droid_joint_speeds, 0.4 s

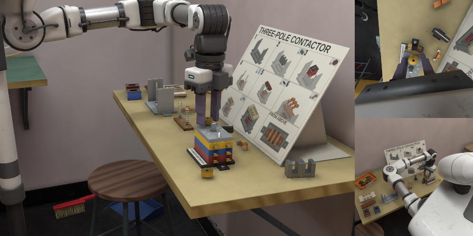R joints 9 94 87 101 85 92 156, 493 -441 85, -1 1 -100, 100 6 -1, 35. Torso joints 585. Base. Camera -184 -1173 424, 59 74 -32, 78 -63 0

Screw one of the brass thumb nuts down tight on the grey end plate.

[0.00, 0.00, 0.00, 0.01, 0.00, -0.01, -0.24, 0.71, -0.001, 0.000, 0.000, 0.000]
